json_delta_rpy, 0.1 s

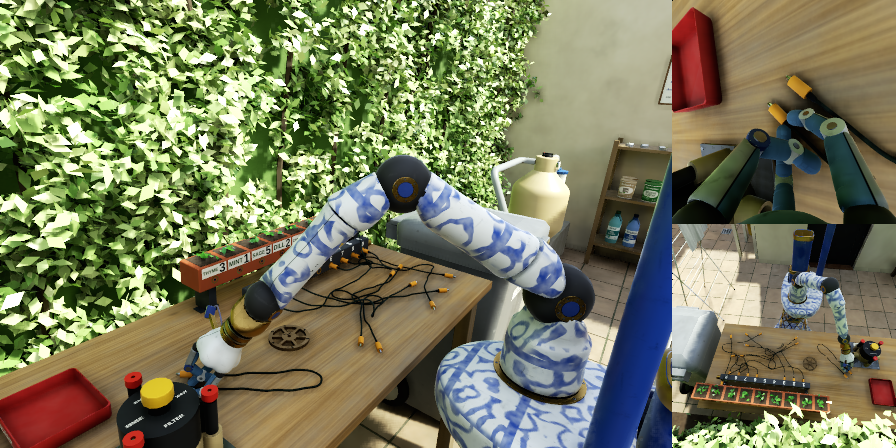R 612 381 17, 50 35 -79, -55 -58 -61, 20, tips 0 29 102, 11 7 147, -10 6 146. Base. Camera -19 767 602, 56 -76 -32, -79 -61 4

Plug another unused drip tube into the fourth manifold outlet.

{"arm": {"grip": 0.00, "index": {"index_x": 0.7, "index_y": 1.2, "index_z": 0.9}, "middle": {"middle_x": -1.0, "middle_y": 1.2, "middle_z": 0.7}}}
